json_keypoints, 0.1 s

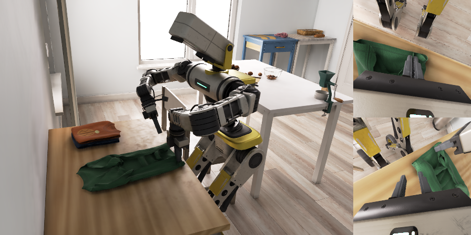R 257 -119 69, -14 58 -80, 39 78 50, 32. L 254 68 22, -9 -4 -100, -2 100 -4, 3. Base. Camera 803 1042 710, -44 -80 -41, -88 47 3
{"right": {"points": [273.9, -188.9, 165.2, 247.3, -139.1, 56.1, 267.5, -98.8, 81.9]}, "left": {"points": [264.3, 72.7, 141.7, 253.4, 79.0, 21.8, 253.8, 56.3, 22.8]}, "base": [0.0, 0.0, 0.000]}

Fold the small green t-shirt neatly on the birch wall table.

{"right": {"points": [274.9, -169.3, 170.7, 248.8, -128.7, 57.8, 266.2, -85.7, 81.2]}, "left": {"points": [263.3, 85.7, 147.2, 252.3, 85.3, 27.2, 252.9, 63.2, 29.3]}}
